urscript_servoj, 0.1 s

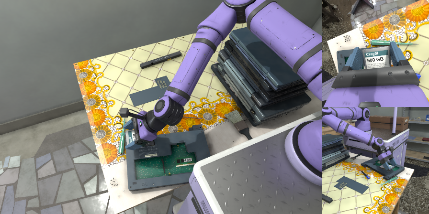R joints 0 85 61 124 26 -42 80, 555 419 96, 14 68 -72, 98 -20 0, 69. Camera 214 471 798, 50 -24 -83, -39 -92 4
servoj([0.0079, 1.4779, 1.0602, 2.1717, 0.4545, -0.7374, 1.3978])
rq_move(67)

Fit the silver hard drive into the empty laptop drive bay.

servoj([-0.0070, 1.5534, 1.0714, 2.2786, 0.3686, -0.9238, 1.4719])
rq_move(93)
